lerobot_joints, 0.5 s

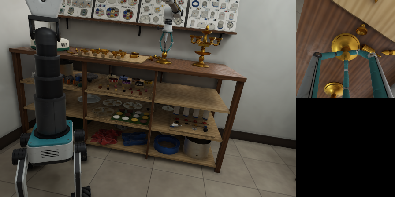R joints 51 97 -75 52 -71 73 163, 279 -826 894, 0 0 -100, 86 -50 0, 19, tips 0 -16 198, 15 8 198, -12 10 199. Torso joints 374. Base. Camera -1129 -148 1016, 87 -36 -33, -34 -93 10
{"j1.pos": 51.2, "j2.pos": 97.5, "j3.pos": -74.9, "j4.pos": 52.1, "j5.pos": -70.5, "j6.pos": 73.3, "j7.pos": 162.8, "grip.pos": 11, "thumb_x.pos": 0.0, "thumb_y.pos": -15.7, "thumb_z.pos": 198.3, "index_x.pos": 14.9, "index_y.pos": 7.9, "index_z.pos": 198.5, "middle_x.pos": -12.4, "middle_y.pos": 9.8, "middle_z.pos": 198.8, "t1.pos": 374.0, "forward.pos": 0.0, "left.pos": 0.0, "turn_left.pos": 0.0}

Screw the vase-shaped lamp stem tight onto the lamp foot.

{"j1.pos": 51.2, "j2.pos": 97.7, "j3.pos": -74.9, "j4.pos": 52.1, "j5.pos": -70.1, "j6.pos": 73.3, "j7.pos": 162.7, "grip.pos": 5, "thumb_x.pos": 0.0, "thumb_y.pos": -1.7, "thumb_z.pos": 193.3, "index_x.pos": -3.9, "index_y.pos": -0.7, "index_z.pos": 191.0, "middle_x.pos": 5.2, "middle_y.pos": -4.1, "middle_z.pos": 190.4, "t1.pos": 374.1, "forward.pos": -0.2, "left.pos": -0.1, "turn_left.pos": 0.0}
